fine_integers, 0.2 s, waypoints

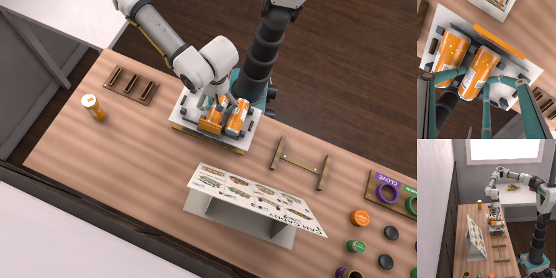R 441 -190 142, -5 1 -100, -19 -98 0, 30, tips 0 -53 199, 3 3 196, -6 4 197. Base. Camera 871 -183 991, -35 1 -94, -18 98 7
44075,-18987,14159,-31189,2967,854,3028,0,-5319,19917,281,322,19589,-610,372,19658,0,0,0

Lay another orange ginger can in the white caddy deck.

43775,-18983,13944,-31220,2977,909,1569,0,-4412,19901,-359,-457,19224,52,-43,19377,8,3,0
